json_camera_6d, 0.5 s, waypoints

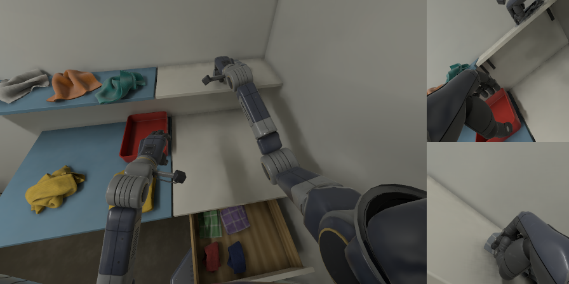R 18 -300 726, -14 6 99, -20 -98 3, 0, tips 21 44 80, 17 48 125, 6 43 74, -10 40 66, -22 38 60. L -167 29 573, 0 17 99, 0 99 -17, 66, tips 15 -6 124, 21 -87 126, 4 -87 126, -13 -87 122, -27 -90 109. Base. Head -10 52. Camera 1491, 0 -61 -79
{"right": {"position": [0.018, -0.300, 0.726], "rotation": [-0.968, 0.198, -0.153, -0.204, -0.979, 0.026], "gripper": 0.000, "thumb": [0.021, 0.044, 0.080], "index": [0.017, 0.048, 0.125], "middle": [0.006, 0.043, 0.074], "ring": [-0.010, 0.040, 0.066], "little": [-0.022, 0.038, 0.060]}, "left": {"position": [-0.167, 0.029, 0.573], "rotation": [1.000, -0.005, -0.003, 0.004, 0.986, -0.166], "gripper": 0.066, "thumb": [0.015, -0.006, 0.124], "index": [0.021, -0.087, 0.126], "middle": [0.004, -0.087, 0.126], "ring": [-0.013, -0.087, 0.122], "little": [-0.027, -0.090, 0.109]}, "base": [0.000, 0.000, 0.000], "head": [-0.174, 0.906]}

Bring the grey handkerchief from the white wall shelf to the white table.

{"right": {"position": [-0.003, -0.267, 0.715], "rotation": [-0.911, 0.325, -0.253, -0.339, -0.941, 0.012], "gripper": 0.000, "thumb": [0.021, 0.044, 0.080], "index": [0.019, 0.039, 0.121], "middle": [0.006, 0.043, 0.074], "ring": [-0.010, 0.041, 0.066], "little": [-0.022, 0.039, 0.060]}, "left": {"position": [-0.167, 0.028, 0.574], "rotation": [1.000, -0.004, -0.003, 0.004, 0.986, -0.165], "gripper": 0.066, "thumb": [0.015, -0.007, 0.124], "index": [0.021, -0.087, 0.126], "middle": [0.004, -0.087, 0.126], "ring": [-0.013, -0.087, 0.122], "little": [-0.027, -0.090, 0.109]}, "base": [0.000, 0.000, 0.000], "head": [-0.174, 0.906]}
